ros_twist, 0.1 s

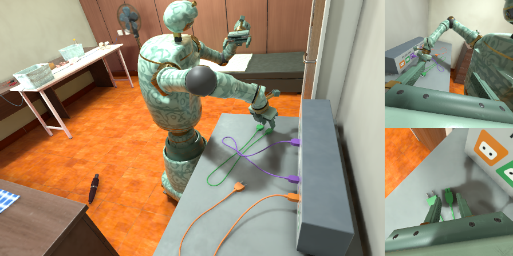R 515 -207 855, 27 32 -91, 76 -65 0, 36. L 367 129 1120, -14 -97 -19, -99 15 0, 110. Base. Camera 456 -1057 1465, -28 77 -57, 96 21 -18

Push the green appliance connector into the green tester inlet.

right_twist: {linear: {x: 0.004, y: 0.011, z: -0.097}, angular: {x: 0.02, y: -0.09, z: 0.10}}
right_gripper: {position: 0.036}
left_twist: {linear: {x: 0.000, y: 0.000, z: 0.000}, angular: {x: 0.00, y: 0.00, z: 0.00}}
left_gripper: {position: 0.110}
cmd_vel: {linear: {x: 0.000, y: 0.000}, angular: {z: 0.00}}
